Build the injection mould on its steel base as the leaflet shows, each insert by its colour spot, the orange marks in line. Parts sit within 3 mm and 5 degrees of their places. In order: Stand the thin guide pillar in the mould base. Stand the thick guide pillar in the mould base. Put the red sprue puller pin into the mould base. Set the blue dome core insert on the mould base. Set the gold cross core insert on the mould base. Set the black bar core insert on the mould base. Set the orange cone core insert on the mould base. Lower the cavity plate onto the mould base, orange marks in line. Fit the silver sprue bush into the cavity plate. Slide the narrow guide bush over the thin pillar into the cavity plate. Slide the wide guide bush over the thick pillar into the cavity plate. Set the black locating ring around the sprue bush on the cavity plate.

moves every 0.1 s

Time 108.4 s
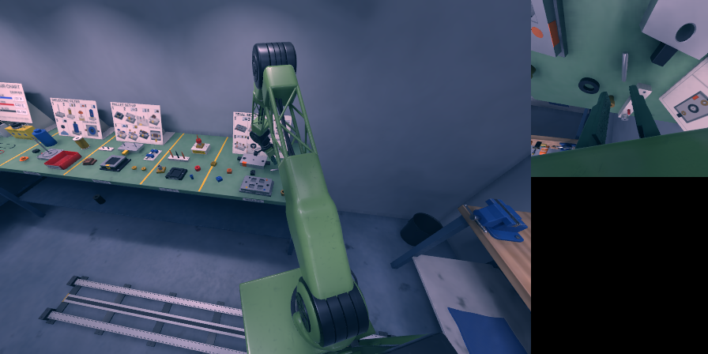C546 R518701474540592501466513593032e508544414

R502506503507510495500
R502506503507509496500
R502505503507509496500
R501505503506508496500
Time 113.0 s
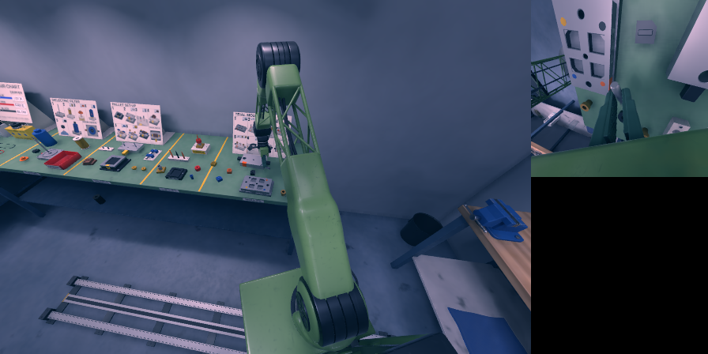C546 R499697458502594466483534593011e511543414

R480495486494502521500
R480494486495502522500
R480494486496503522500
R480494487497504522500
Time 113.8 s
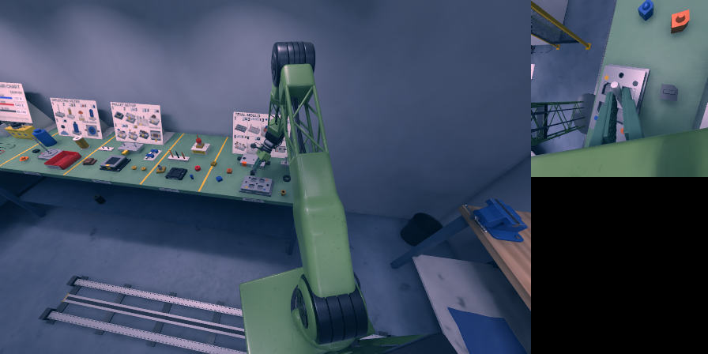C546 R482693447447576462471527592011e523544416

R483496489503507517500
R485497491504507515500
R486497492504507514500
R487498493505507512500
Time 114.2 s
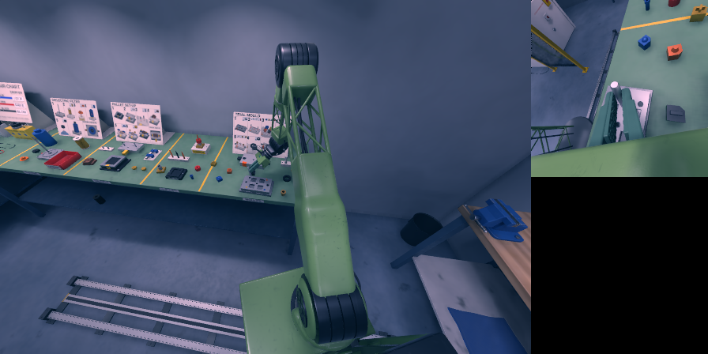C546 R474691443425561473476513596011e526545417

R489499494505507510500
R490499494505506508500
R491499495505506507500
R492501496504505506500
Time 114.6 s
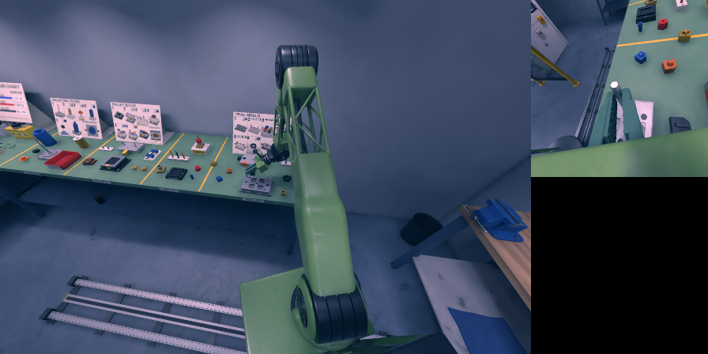C546 R469690441416552486485503599011e526546418

R496506497503503503500
R499511499
R500514499
R500516500
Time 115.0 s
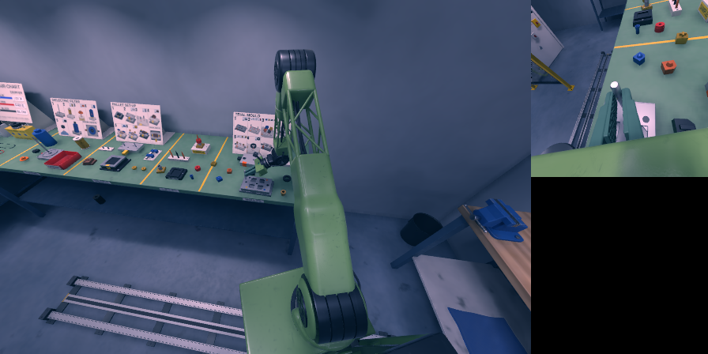C546 R468694440414550489488500599011e525550421

R500513500
R500507500
hold
R500501500
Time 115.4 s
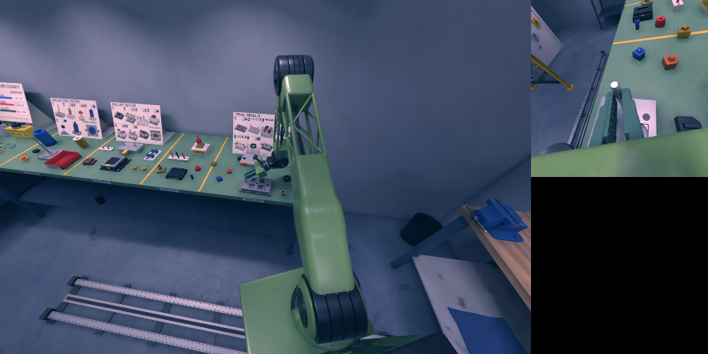C546 R468698440414550489488500599011e525554423

hold
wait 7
R500501500
R501502500
R501504500500500501500
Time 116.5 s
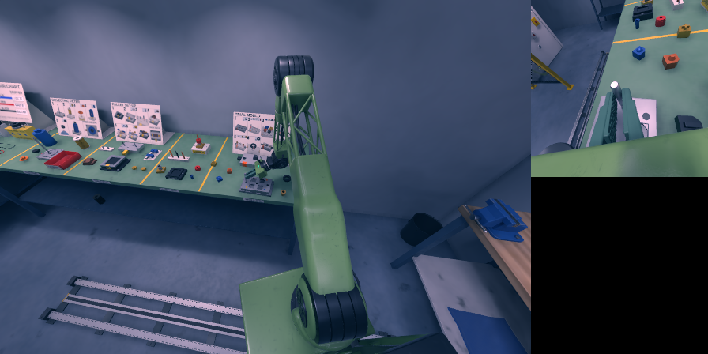C546 R468699440414550489488500599011e525554423

R500505500
R500505500
R500505500
R500505500
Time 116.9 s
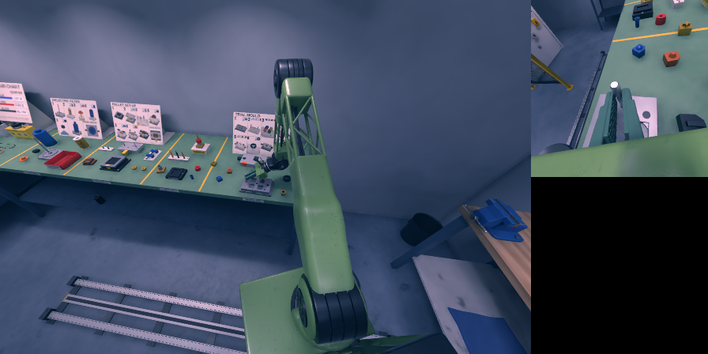C546 R468701440414549489488500599011e525557424

R500506500
R500505500
R500505500
R500505500
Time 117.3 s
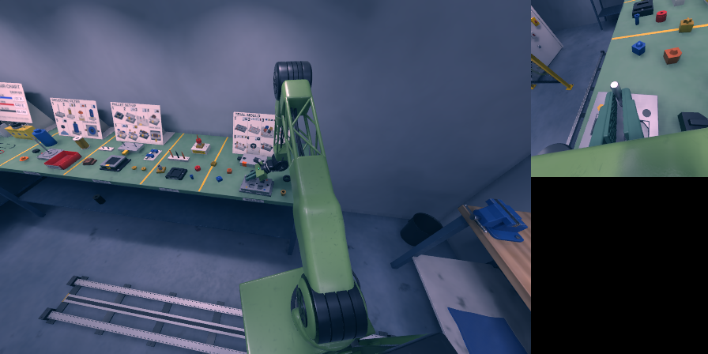C546 R468704440414549489488500599011e525559425

R500505500
R500504500
R500503500
hold
hold
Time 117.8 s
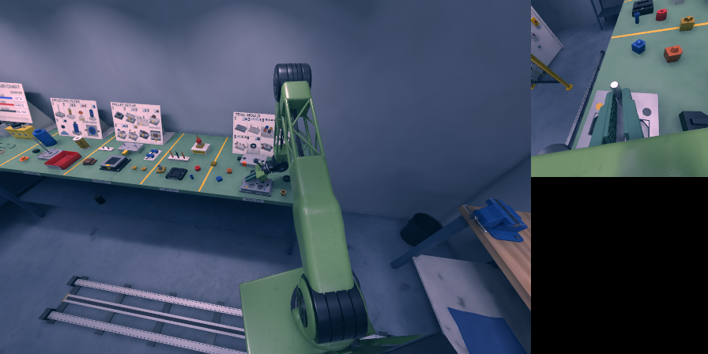C546 R468705440414549489488500599011e525560426

R500500500
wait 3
R500500500500500500510
R500500500500500500509
hold
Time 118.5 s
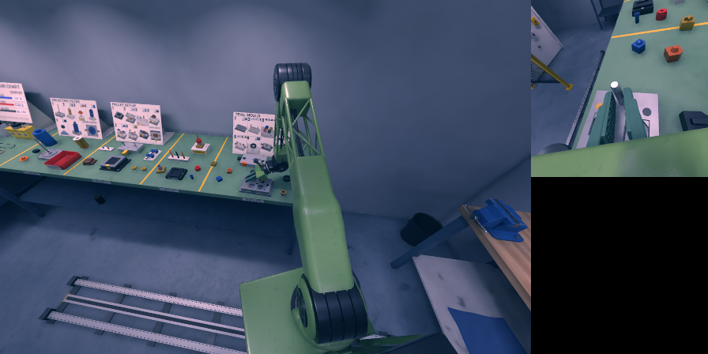C546 R468705440414549489488500599020e525560426

hold
R500499500
R500494500
R500487500
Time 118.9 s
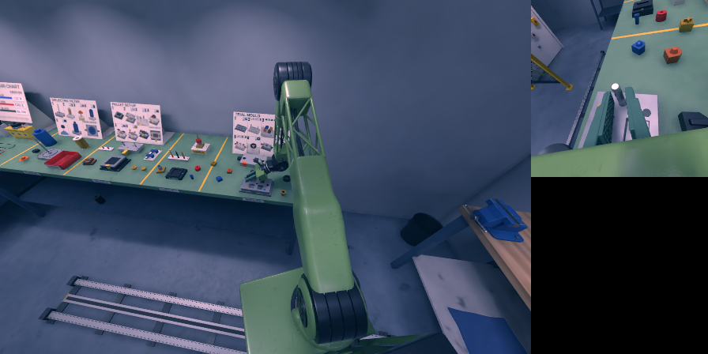C546 R468703440414549489488500599020e525559426

R500480500
R500476500
R500475500
R503478502500498499514
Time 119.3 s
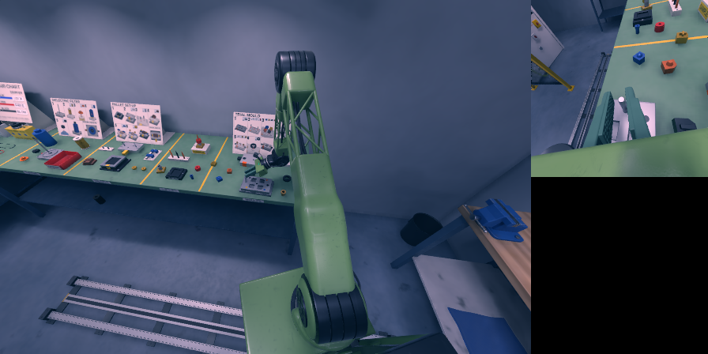C546 R468693440414550489487500599020e526550421

R510484507503495497500
R518490511506492495500
R523495516509489494500
R526498518510487492500
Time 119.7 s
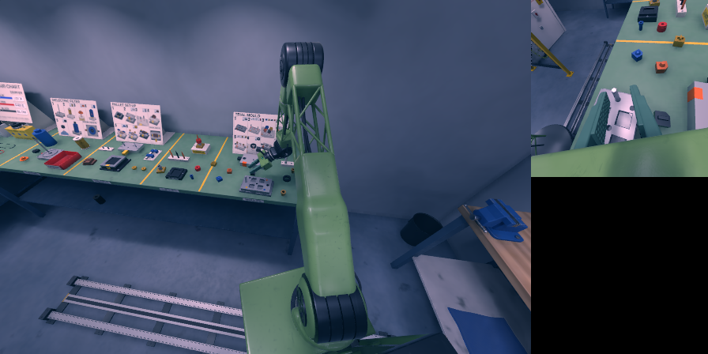C546 R477689446420558483473491596034e529544417

R530500521511486490500
R532500522512484489500
R534501524513483488500
R536502526514483487500
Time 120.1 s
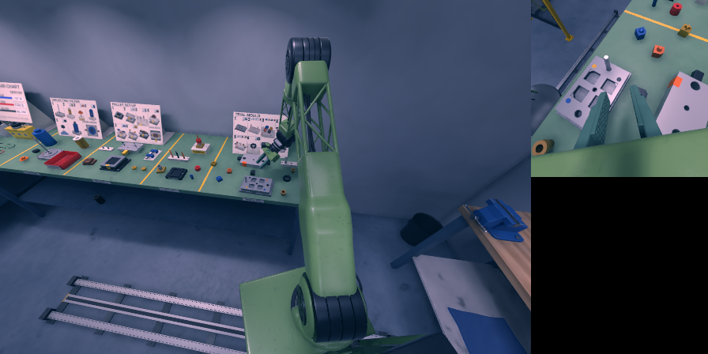C546 R491689456436574478449481584034e534541415

R539502527514482486500
R540503528514482486500
R539504529514482485500
R539504528513482485500
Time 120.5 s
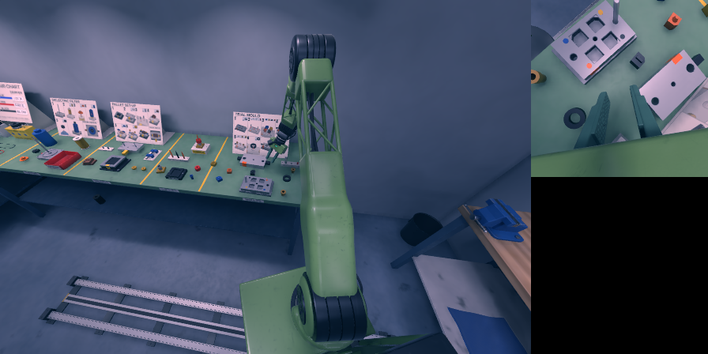C546 R509690468459589481424479562034e536539414

R538504528512482485500
R538505528512483485500
R536504527512483486500
R533504525510484488500
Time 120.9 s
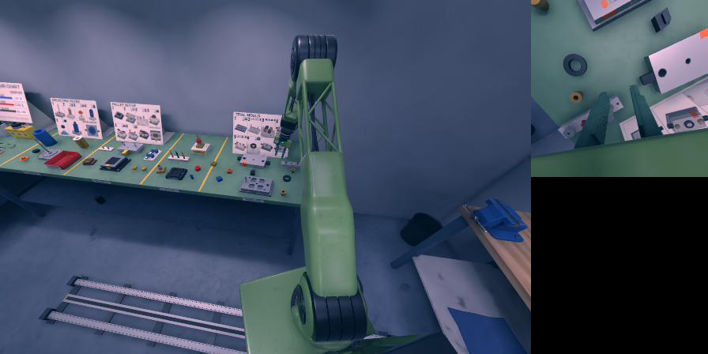C546 R525692480483598489408488536034e538540415

R531505524509486489500
R528506521508487489500
R523505518507489491500
R518506514505492493500
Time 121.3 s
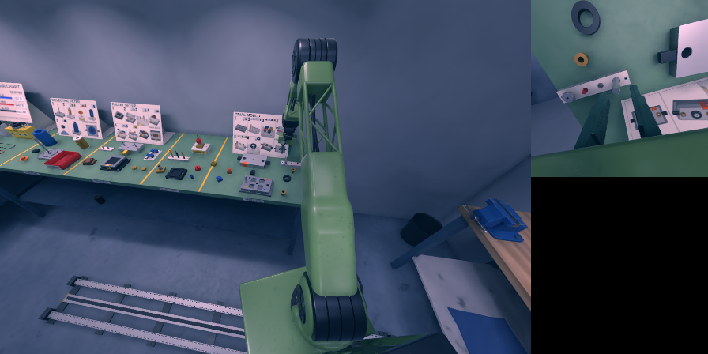C546 R537694489497600498402498518034e539542416

R510512507503495496500
R502516502
R500513500
R500507499
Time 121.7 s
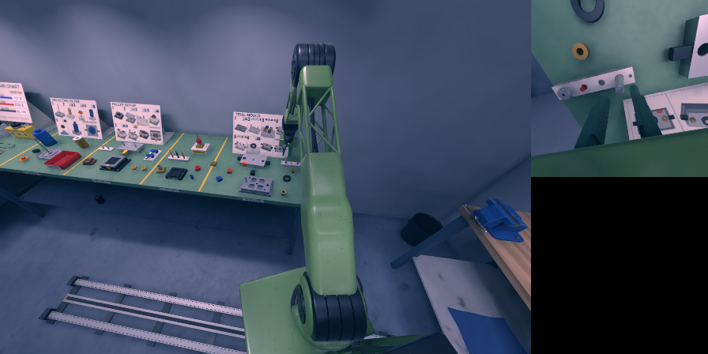C546 R538699490500600500401500515034e539545418

R500503499
hold
hold
hold
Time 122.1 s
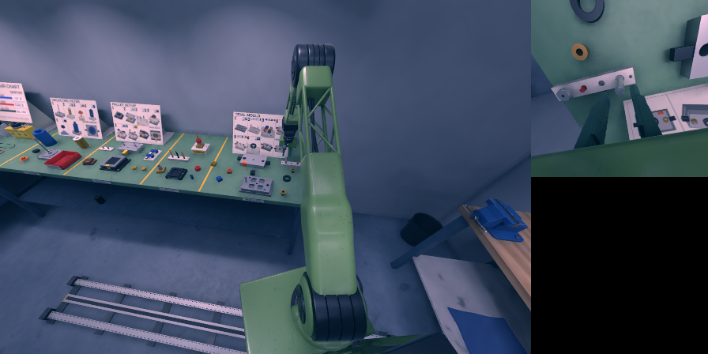C546 R538700490500600500401500515034e539546419

R500507500
R499515500
R499519500
R500518500
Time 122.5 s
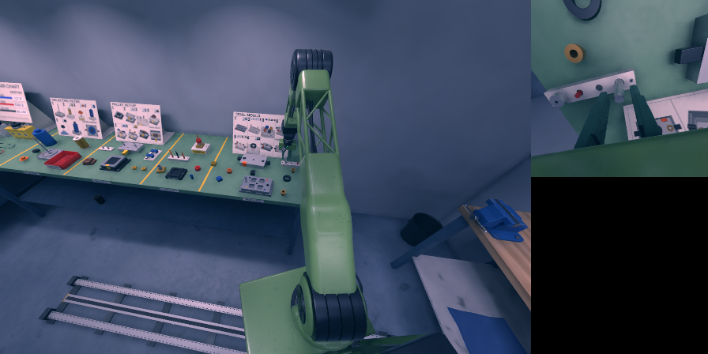C546 R538706490500600500401500515034e539549421

R500513500
R500508500500500500466
hold
hold
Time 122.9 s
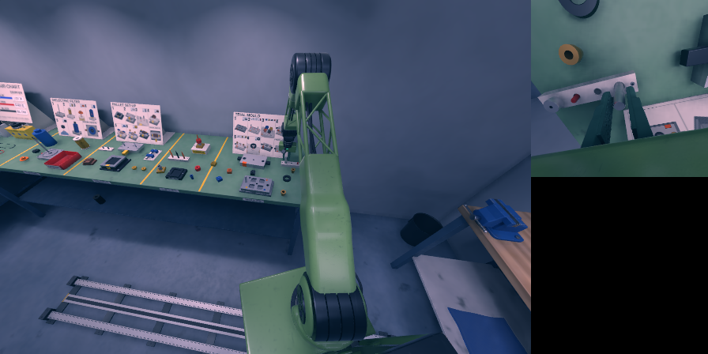C546 R538709490500600500401500515017e539552422

hold
hold
hold
R500498500
R500491500
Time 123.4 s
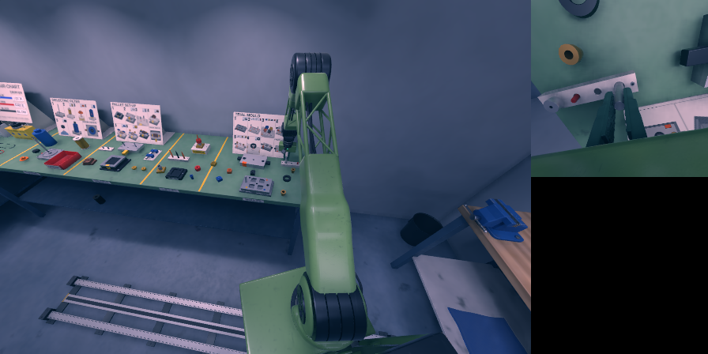C546 R538709490500600500401500515015e539552422

R500482500
R497472495
R493466488
R483469471
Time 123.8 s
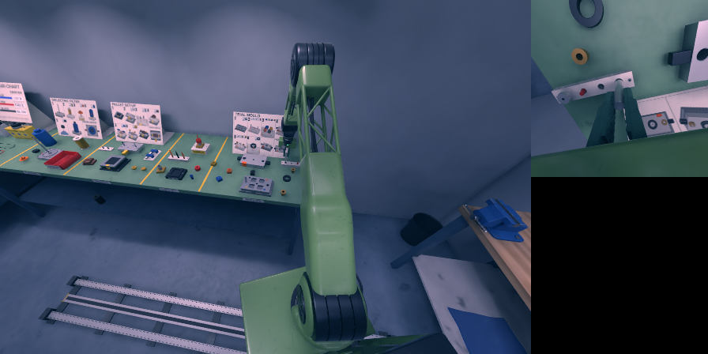C546 R536698487500600500401500515015e538543417

R474478455
R469489447
R468496444
R467499443
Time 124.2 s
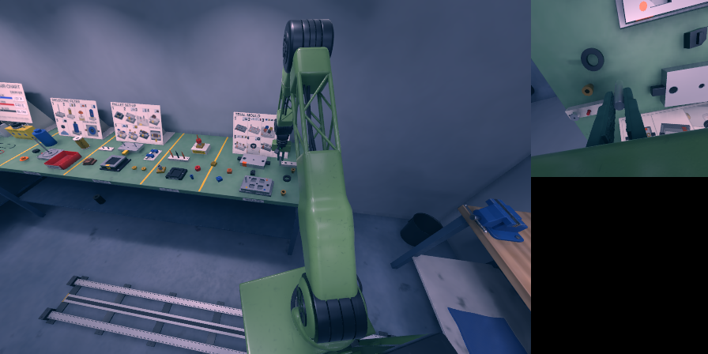C546 R524692466500600501401500515015e529529406

R467500442
R467502443
R470504447
R477510459
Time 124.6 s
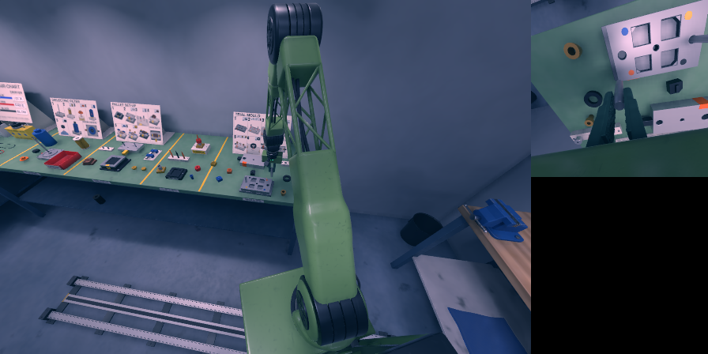C546 R510693441500600500401500515015e518522398

R484516473
R492515487
R498508496
R500502500
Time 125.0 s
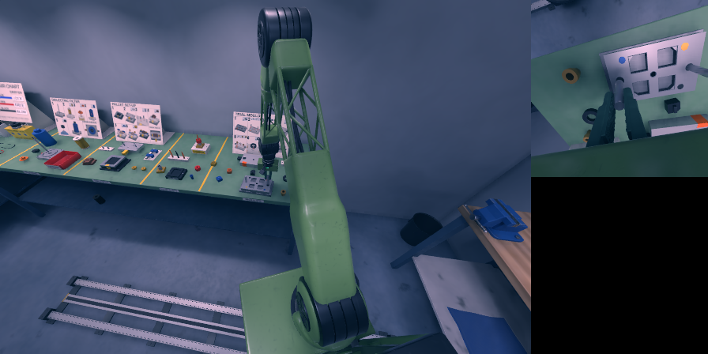C546 R505698434500600500401500515015e513525400

R500501501
hold
hold
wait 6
R499501499
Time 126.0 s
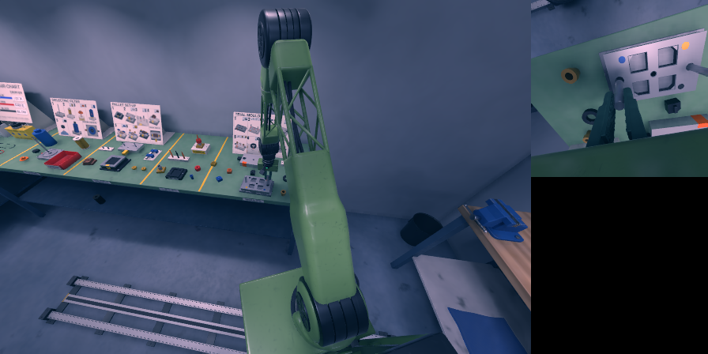C546 R505699434500600500401500515015e513525400

R499502499
R500503499
R500504500
R500505500
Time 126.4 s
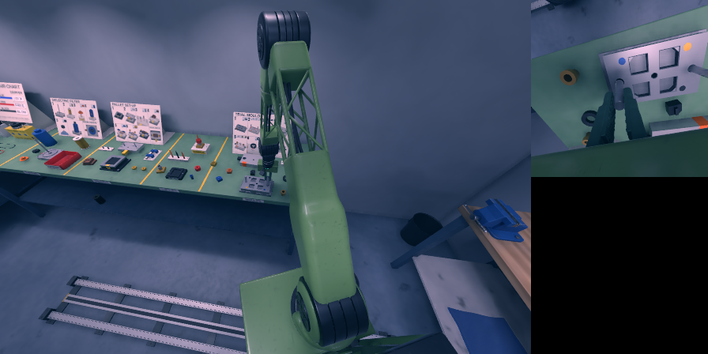C546 R505700434500600500401500515015e512526401

R500505500
R500505500
R500504500
R500504500
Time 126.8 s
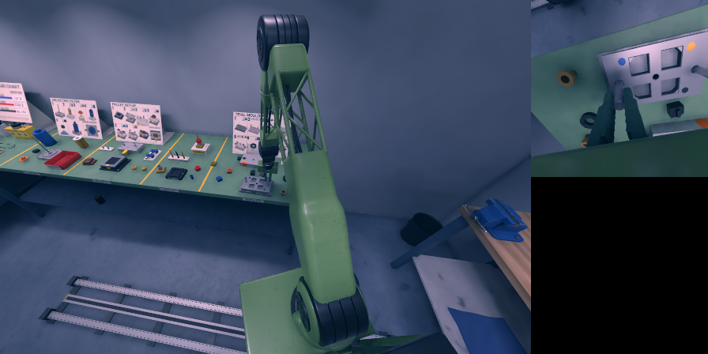C546 R505702434500600500401500515015e512528402

R500505499
R500505500
R500505500
R500504500
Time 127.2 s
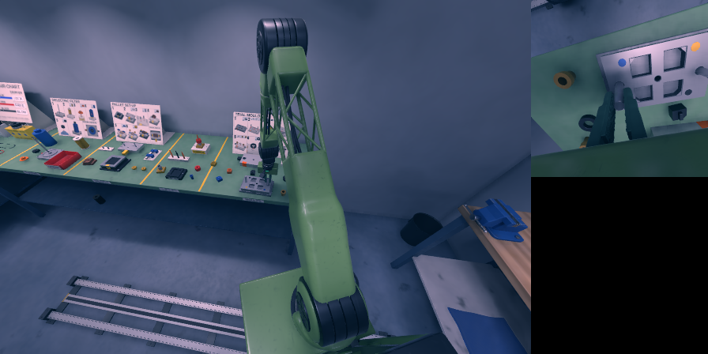C546 R505705434500600500401500515015e512530404

R500504499
R500503499
R500503500
hold
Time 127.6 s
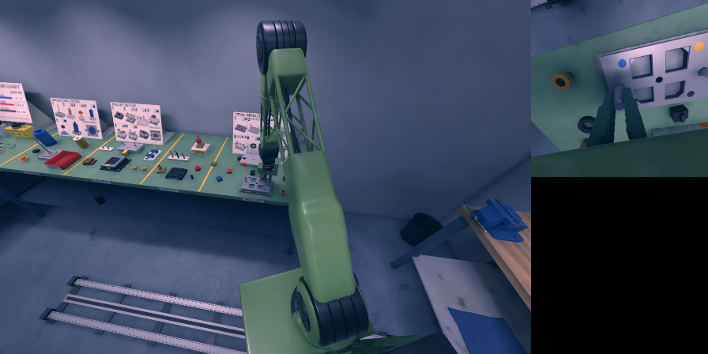C546 R505706434500600500401500515015e512531405

hold
R500500499500500500510
R500500499500500500509
hold
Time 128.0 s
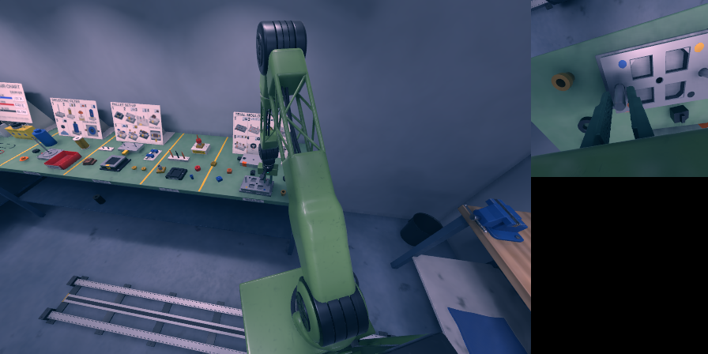C546 R505706434500600500401500515024e512531405

hold
R500499500
R500491500
R501481501
R508473509
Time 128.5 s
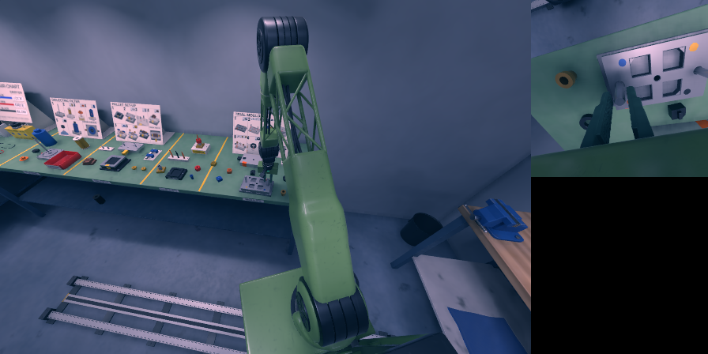C546 R505702434500600500401500515024e512528402

R518471519
R532479531
R542490541
R546499546
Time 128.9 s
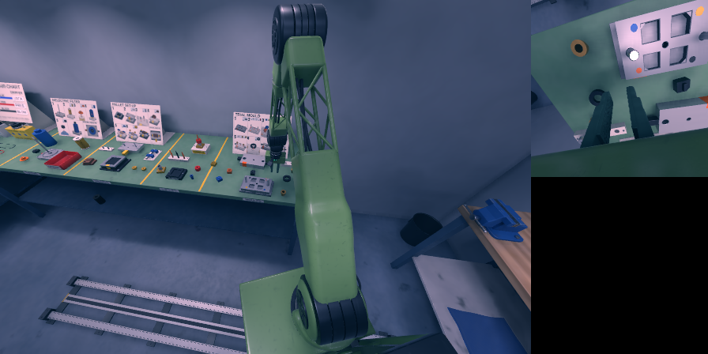C546 R518693447500600500401500515024e524524401

R547501547
R547499546
R547500546
R547502547
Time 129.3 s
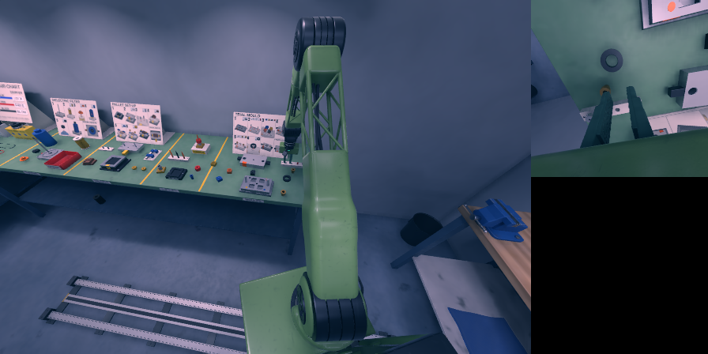C546 R539693467500600499401500515024e540531408

R546505546
R540515539
R530526531
R518534519
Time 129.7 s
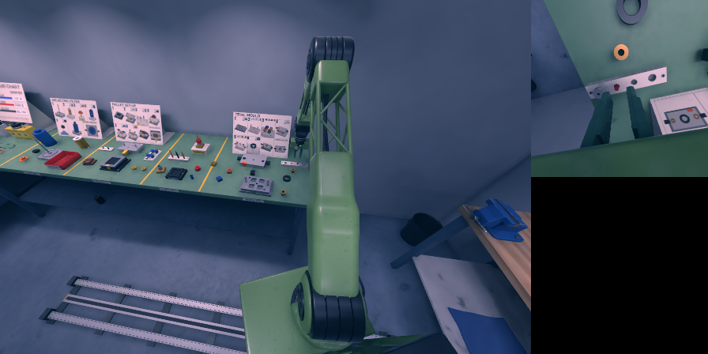C546 R556699484499600499401500515024e551543416

R509536509
R503525503
R500512501
R499503499501501500500
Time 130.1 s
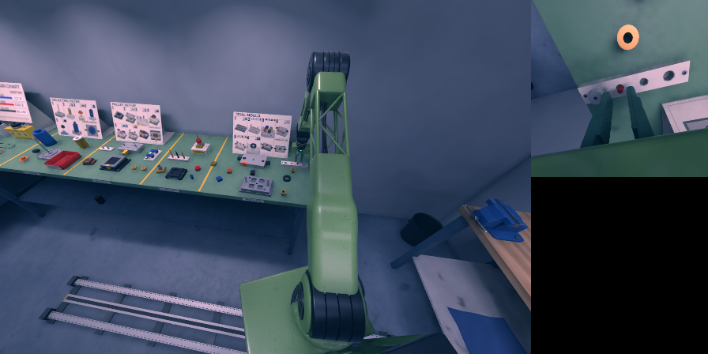C546 R559710486500600500401500515024e554551422

R500501499
R500500500
hold
hold
hold
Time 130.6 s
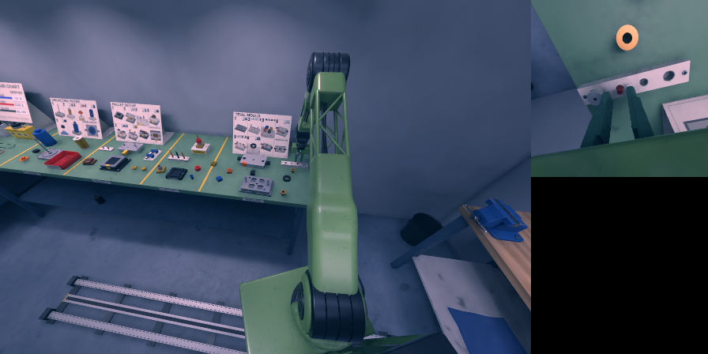C546 R559710486500600500401500516024e554551422

R500508501
R499515501
R499514501
R500507500500500500476
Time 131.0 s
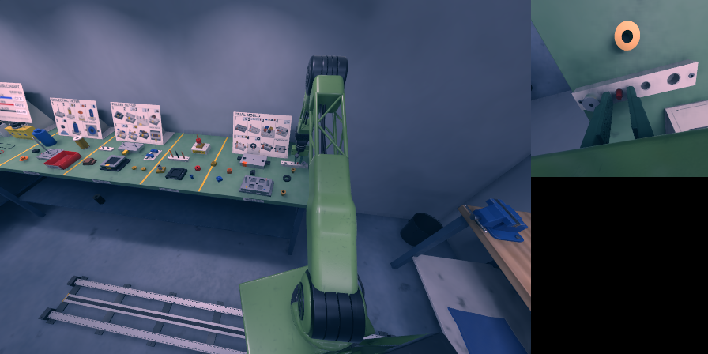C546 R559715487500600500401500516024e554555423

R500503500
hold
R500500500
R500499500
